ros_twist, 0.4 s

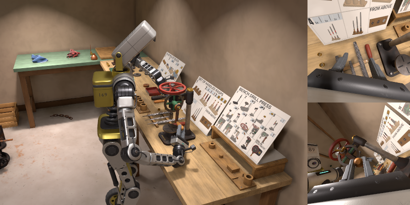R 372 -183 172, 26 83 49, 69 20 -70, 24. L 391 211 174, 51 -17 -84, -31 -95 0, 62. Base. Camera 14 -1520 1005, 13 89 -44, 99 -14 1

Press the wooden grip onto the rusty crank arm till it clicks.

right_twist: {linear: {x: -0.008, y: 0.034, z: 0.005}, angular: {x: 0.00, y: 0.00, z: 0.00}}
right_gripper: {position: 0.000}
left_twist: {linear: {x: 0.000, y: 0.000, z: 0.000}, angular: {x: 0.00, y: 0.00, z: 0.00}}
left_gripper: {position: 0.062}
cmd_vel: {linear: {x: 0.000, y: 0.000}, angular: {z: 0.000}}
